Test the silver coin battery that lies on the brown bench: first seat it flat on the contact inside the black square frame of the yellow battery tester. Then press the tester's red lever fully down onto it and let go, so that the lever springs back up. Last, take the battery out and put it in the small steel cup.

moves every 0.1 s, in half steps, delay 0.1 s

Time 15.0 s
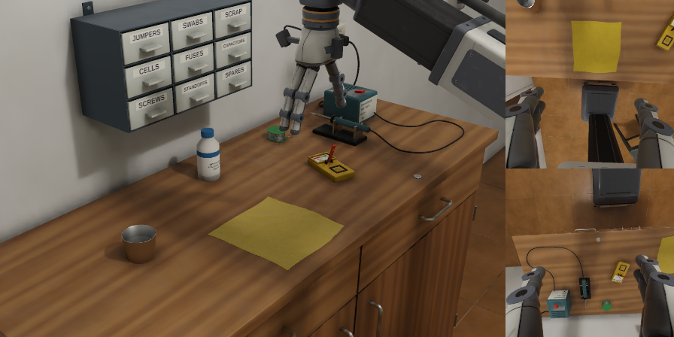C526 R607592591500600500436500423126t500425646i512574647m488574647e621540572 L531595505500600500564500577126t500575645i512426647m488426647e550542489

R501498498 L501498498
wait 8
Lt500499500i500501500m500501500
R508496503 L506500505500508500500t500491500i500509500m500509500
R513496506 L514504514500516500500t500488500i500512500m500512500
R518498509 L523508523498530499500t500489500i500511500m500511500
R520498510 L528512532498544499500t500492500i500511500m500511500
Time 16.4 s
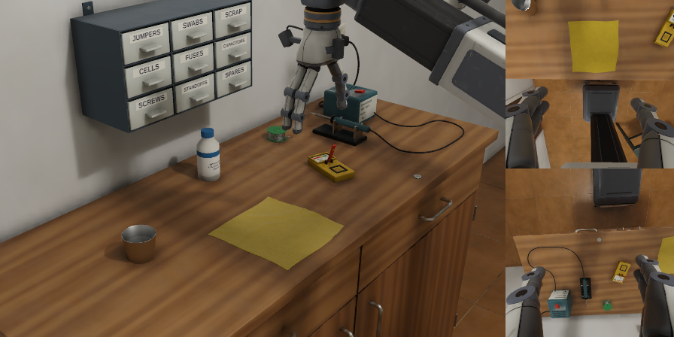C526 R609592592500600500436500423126t500425646i512574647m488574647e623540574 L533596507500600500571500571112t500565646i512436647m488436647e552543492

R523498513 L537518544497558500500t500493500i500511500m500511500
R523498513 L544522550496568499500t500494500i500511500m500511500
R524498514 L548524555496572499500t500494500i500511500m500511500
R526498515 L550524557497572500500t500494500i500511497m500511497
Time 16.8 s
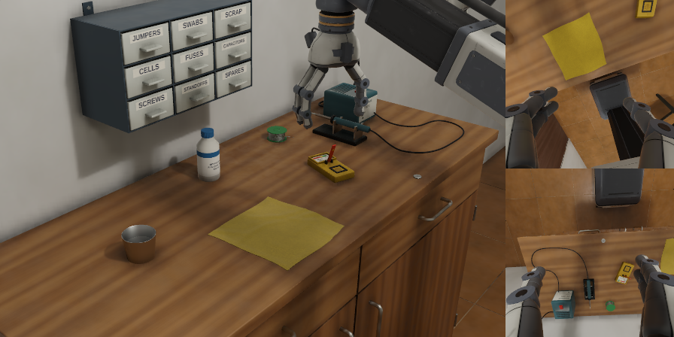C526 R613592595500600500436500423126t500425646i512574647m488574647e627540576 L541600517500600497595501533091t500557646i512449647m488449647e559547503

R529496515 L550526557497572500500t500493500i500511493m500511493
R530496513 L550526557497574500500t500492500i500512487m500512487
R530498513 L550526557498574503500t500491497i500512486m500512486
R529498515 L550526557498572503500t500491494i500511491m500511491
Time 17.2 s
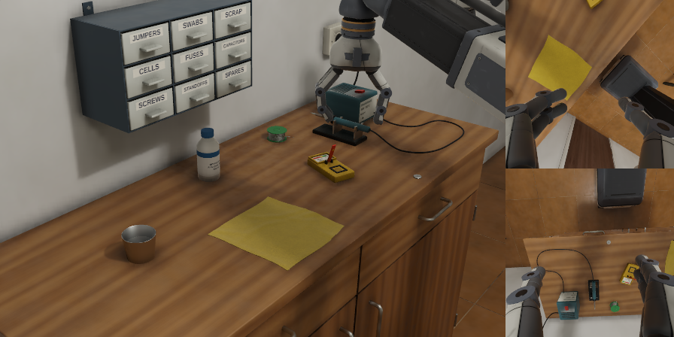C526 R618592598500600500436500423126t500425646i512574647m488574647e631540578 L551606528497600495599502485071t500550646i512462640m488462640e567551511

R530498513 L550526557498572503500t500491491i500510496m500510496
R529496512 L548528555499574502500t500490488i500509499m500509499
R529496512 L548530555499574502500t500489489i500506499m500506499
R529496512 L549530554499574504500t500491492
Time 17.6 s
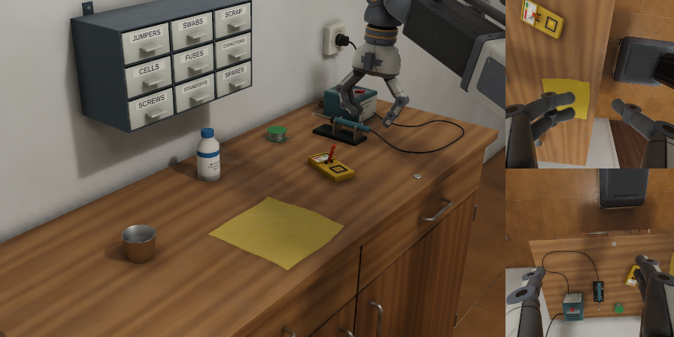C526 R625592602500600500436500423126t500425646i512574647m488574647e637540582 L563613543492600496571503430043t500535635i512476631m488476631e580557524

R528498509 L549530554501574506500t500493497i500502500m500502500
R527498508 L548532553502572504500t500494499i500501500m500501500
R522498507 L546534554500572503500t500495500
R522498507 L545534553502574504500t500495500
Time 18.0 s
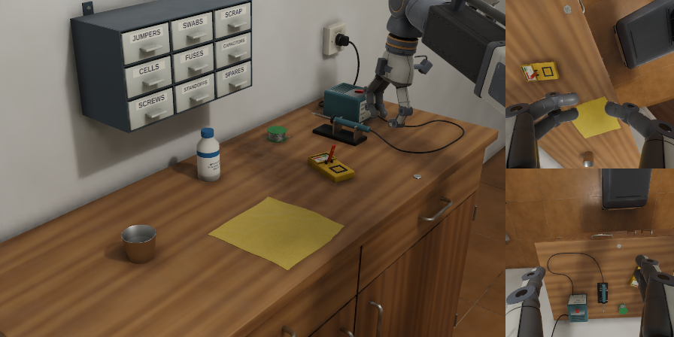C526 R631592605499600500436500423126t500425646i512574647m488574647e641540584 L573621555487599501524504403031t500526629i512478631m488478631e591564531

R519498505 L546536551503574502500t500494499i500503499m500503499
R515496504 L546536551503574502500t500499500i500501500m500501500
R509496502 L544540550503574502500i500499500m500499500
L543542549503574502500i500499500m500499500
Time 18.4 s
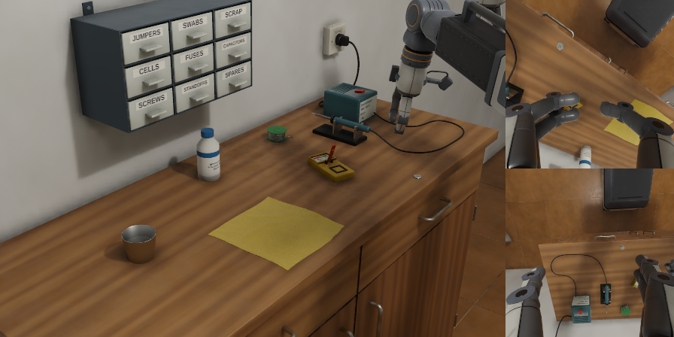C526 R635592606500600500436500423126t500425646i512574647m488574647e644540585 L583629567487599509469505405025t500522629i512480630m488480630e598571537

L540544547506572502500
L538546545506568502500
L538552542504558501500
L535556540503546500500
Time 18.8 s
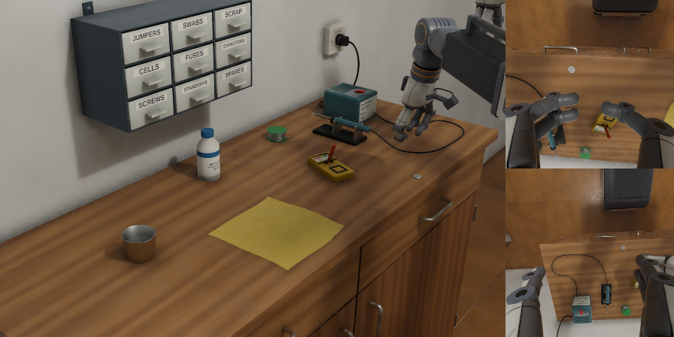C526 R635592606500600500436500423126t500425646i512574647m488574647e644540585 L592640578493598517426506433028t500523629i512479630m488479630e602581543

L530558536503530500500
L523558529503518500500
L518554519
L513546510
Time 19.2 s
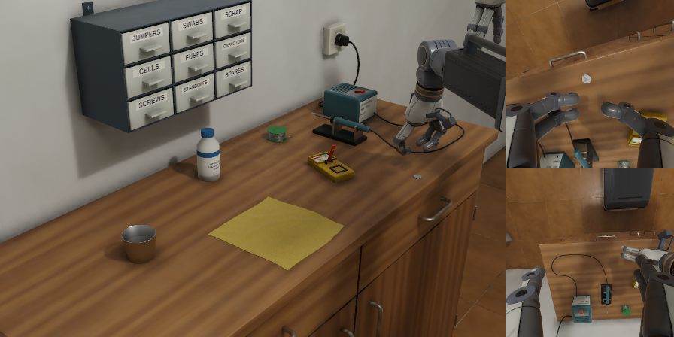C526 R635592606500600500436500423126t500425646i512574647m488574647e644540585 L597651585496598519414507449028t500523629i512479630m488479630e604589548

L506534502
L501522498
L500510497
hold
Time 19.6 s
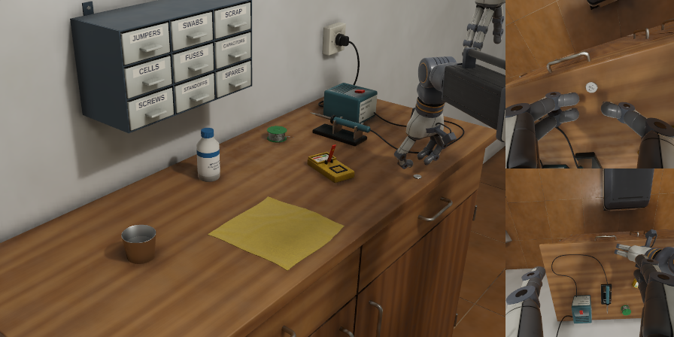C526 R635592606500600500436500423126t500425646i512574647m488574647e644540585 L599660586497598520414507450028t500523629i512479630m488479630e606597549

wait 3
R501496496
R501494496 L500494497
hold
hold
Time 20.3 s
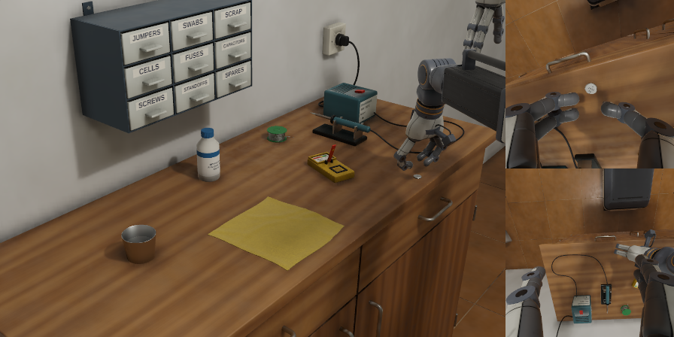C526 R635592606500600500436500423126t500425646i512574647m488574647e644540585 L599660586497598520414507450028t500523629i512479630m488479630e606596549

hold
L501500498
L501504498
L502506497
L502508497
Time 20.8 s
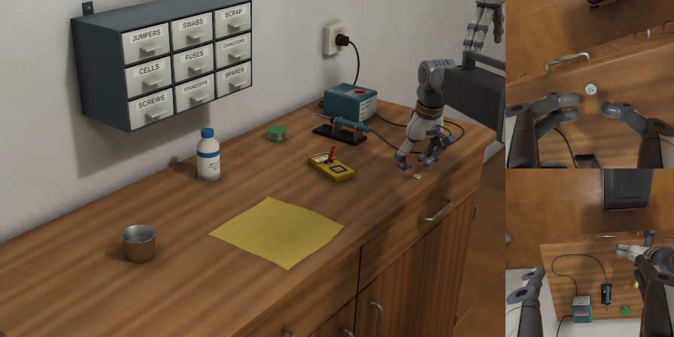C526 R635592606500600500436500423126t500425646i512574647m488574647e644540585 L599661586497598520414507450028t500523629i512479630m488479630e606597549

L502508497
L501508498
L500508497
L501508496
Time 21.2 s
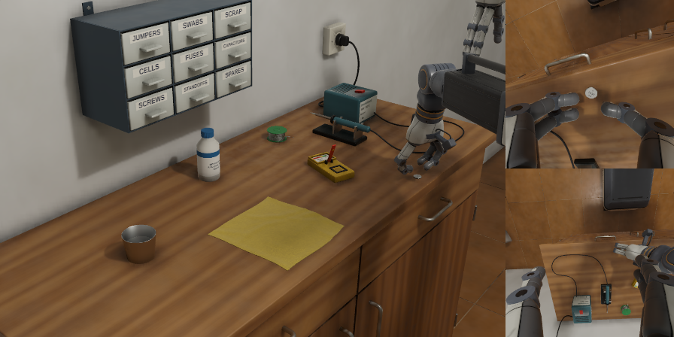C526 R635592606500600500436500423126t500425646i512574647m488574647e644540585 L599663586497598520414507450028t500523629i512479630m488479630e606599549

L502508497
L501508498
L501506498
L500504497
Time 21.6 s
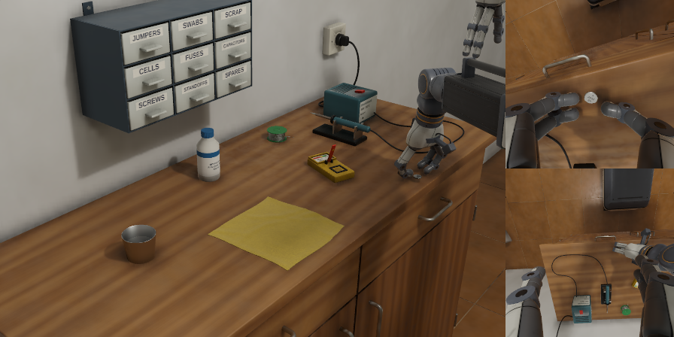C526 R635592606500600500436500423126t500425646i512574647m488574647e644540585 L600666586497598520414507450028t500523629i512479630m488479630e606601549

L500504497
L498504499
L500504500
L501504498
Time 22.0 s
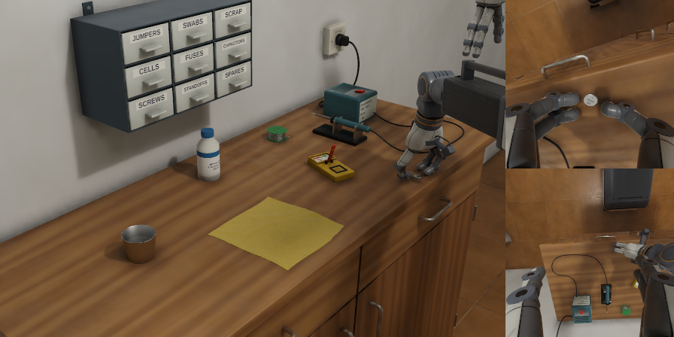C526 R635592606500600500436500423126t500425646i512574647m488574647e644540585 L599667586497598520414507450028t500523629i512479630m488479630e606602549

L501496498
Lt500499501
L500498497
L500498497
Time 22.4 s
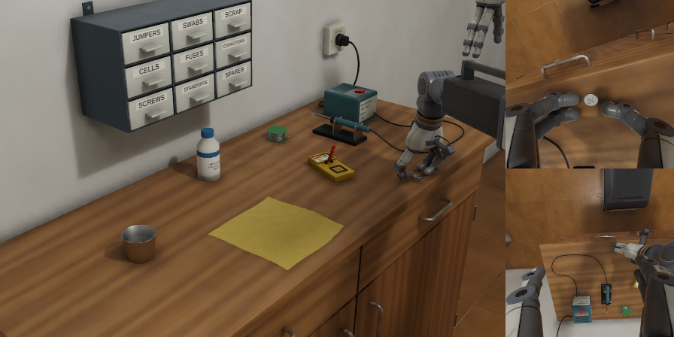C526 R635592606500600500436500423126t500425646i512574647m488574647e644540585 L600667586497598520414507450027t500523629i512479630m488479630e606602549

hold
Lt500501500
Lt500498500i500502500m500502500
Lt500495500i500504500m500505500
Li500504500
Lt500496500i500504500m500505500
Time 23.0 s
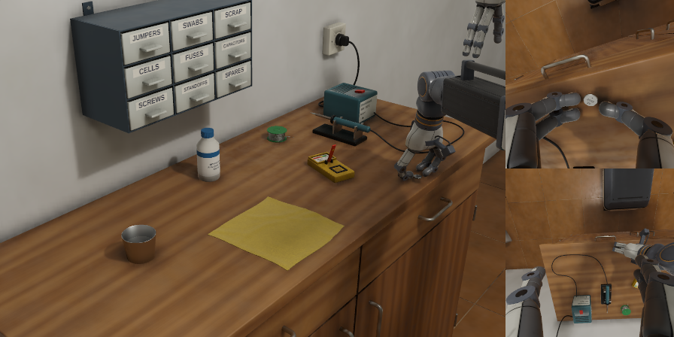C526 R635592606500600500436500423126t500425646i512574647m488574647e644540585 L599667586497598520414507450021t500519630i512481630m488481630e606602549

Lt500497500i500504500m500505500
Li500504500m500505500
Lt500497500i500504500m500505500
Lt500497500i500504500m500505500
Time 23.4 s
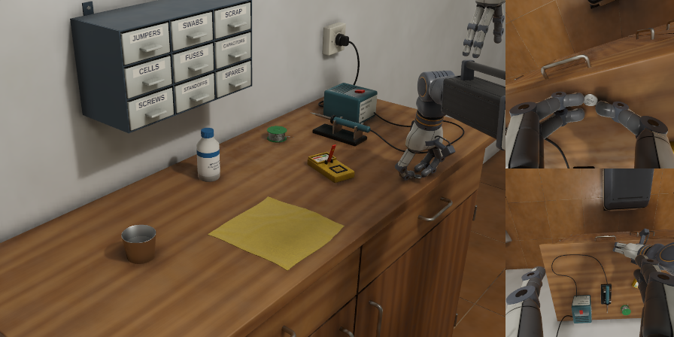C526 R635592606500600500436500423126t500425646i512574647m488574647e644540585 L599667586497598520414507450013t500516630i512485630m488487630e606602549

Lt500501499i500499500m500505500
Lt500502499m500505500
L501500498m500505500
Lt500498500i500501500m500500499
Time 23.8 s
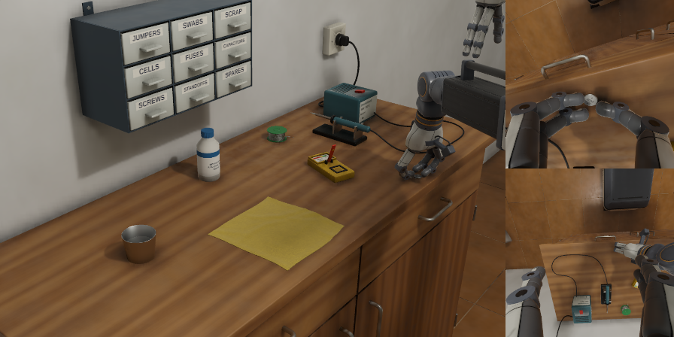C526 R635592606500600500436500423126t500425646i512574647m488574647e644540585 L599667586497598520414507450011t500517629i512485630m488493631e606602549

Lt500496499i500503499m500500499
hold
L500500497i500502500
hold
hold
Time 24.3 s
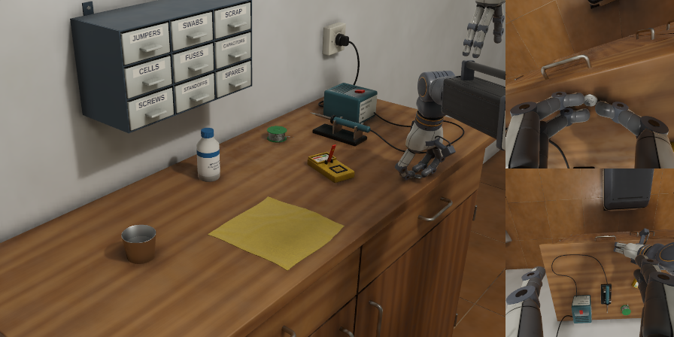C526 R635592606500600500436500423126t500425646i512574647m488574647e644540585 L600667586497598520414507450009t500515629i512485630m488493630e606602549

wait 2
Lt500497499i500503499
Lm500501500
Lt500496498i500504499
hold
L501498498
L498490499
L494478498
L482462496
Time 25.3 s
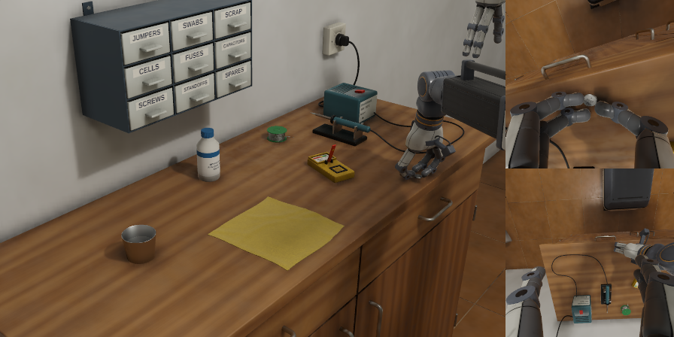C526 R635592606500600500436500423126t500425646i512574647m488574647e644540585 L599666586497598520414507450009t500515629i512485631m488494630e606601549

L468452495
L445452495
L424456493
L411466491t500497499i500506498m500501500
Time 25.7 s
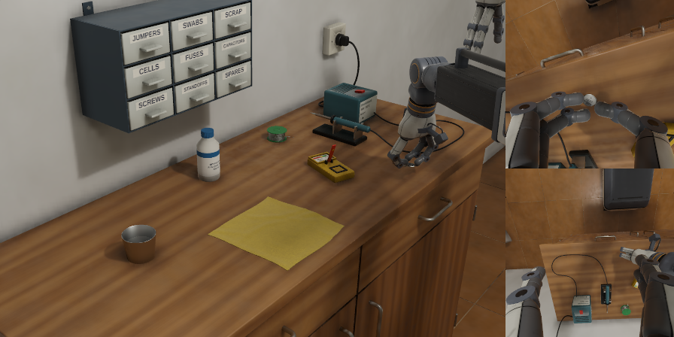C526 R635592606500600500436500423126t500425646i512574647m488574647e644540585 L590657585497598520414507450009t500515629i512485631m488494630e596593548

L405476491
L402484492
L405490491499500502500
L417496493
